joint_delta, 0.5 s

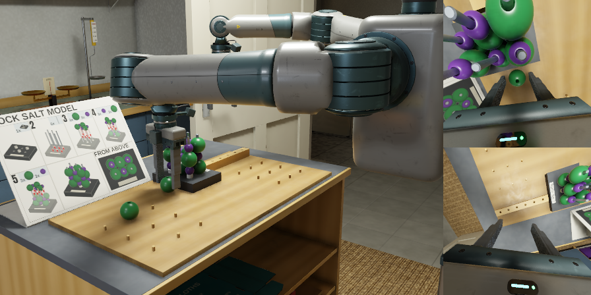R joints 100 30 -98 67 -81 90 -119, 750 -260 215, 0 0 -100, 42 91 0, 80. L joints 88 16 -103 75 -88 76 -39, 694 69 45, 0 1 -100, -99 13 0, 64. Torso joints 750. Base. Camera -219 942 502, 61 -75 -27, -78 -63 -2

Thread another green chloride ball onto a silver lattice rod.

L491502500499495489498500 B500500500
